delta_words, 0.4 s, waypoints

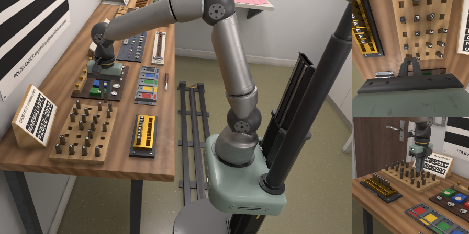R -191 583 869, 0 100 0, -100 0 -1, 11. Base. Camera 687, 7 60 79, 99 -11 0

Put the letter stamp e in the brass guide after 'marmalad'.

R right 125 down 2 near 33 cw 1 close 11 B500500500
